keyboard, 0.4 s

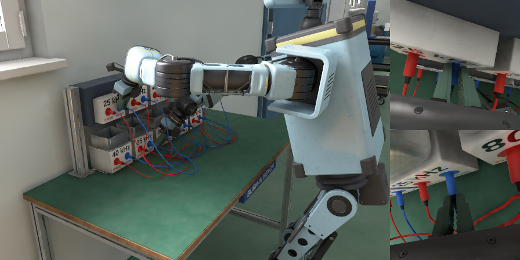R -159 576 1363, -59 79 -15, 45 48 75, 6. L -274 373 1266, -37 85 36, 51 -14 85, 11. Base. Camera 624, 0 35 94, 100 0 0

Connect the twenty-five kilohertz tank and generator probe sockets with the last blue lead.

R> d18 f6 s18 x6 L> x11 B 1 0 0.0
